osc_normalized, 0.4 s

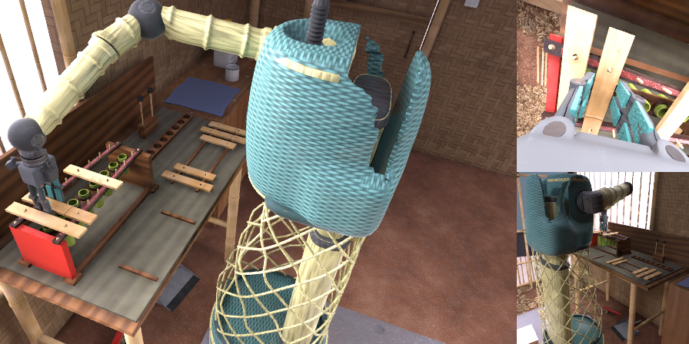R 689 353 219, 0 0 -100, -6 -100 0, 40. Base. Camera -58 1007 1084, 16 -75 -64, -95 -28 10

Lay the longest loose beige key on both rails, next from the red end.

[-0.048, -0.136, 0.384, 0.000, 0.000, 0.000, 0.29, 0.000, 0.000, 0.000]
